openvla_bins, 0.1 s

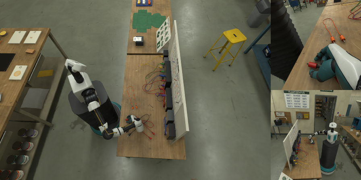R -89 325 1586, -67 29 68, 11 -87 48, 19, tips 15 24 124, 15 71 125, 7 44 74, -10 40 66, -22 39 60. Base. Camera 1562, -5 -47 -88

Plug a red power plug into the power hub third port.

128 128 128 128 128 128 34 128 130 128 128 127 128 128 128 128 128 128 128 128 128 128 128 128 128
